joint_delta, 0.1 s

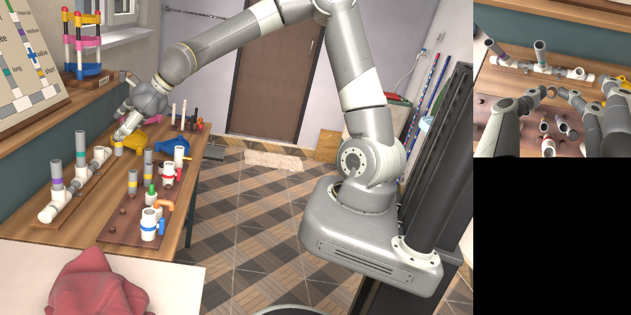R joints 37 30 46 106 -24 23 70, 719 70 162, 52 25 -82, 48 -88 3, 17, tips 0 -21 175, 30 95 176, 0 19 177, -30 95 176. Torso joints 647. Base. Camera 122 792 544, 29 -86 -42, -91 -38 15

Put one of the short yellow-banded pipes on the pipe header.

R512544496433474536475485t500525488i500500500m500460478r500500500 B500500500
